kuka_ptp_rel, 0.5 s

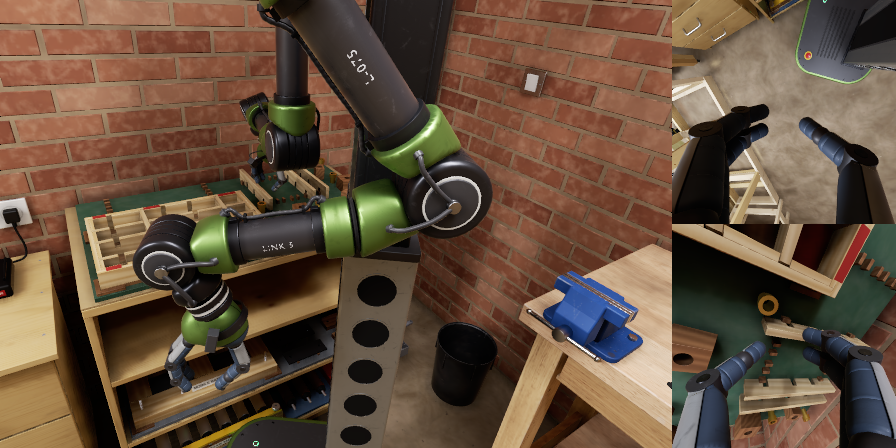R joints 65 -12 106 -21 -108 -36, 185 -528 959, 17 -28 -94, 84 -46 29, 40, tips 0 -29 145, 12 28 147, -12 28 147. L joints 9 -48 128 0 -108 0, 133 228 970, 20 3 -98, -97 -15 -21, 32, tips 0 25 145, 12 -24 146, -12 -24 146. Torso joints 838. Base. Camera -56 673 1513, 1 -87 -49, -100 -6 7

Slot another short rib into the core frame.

R: PTP_REL {A1 12.73, A2 7.65, A3 -7.35, A4 17.15, A5 -1.75, A6 23.91}
R: GRIP(39.3)
L: PTP_REL {A1 0.10, A2 0.00, A3 0.00, A4 -0.04, A5 0.01, A6 -0.10}
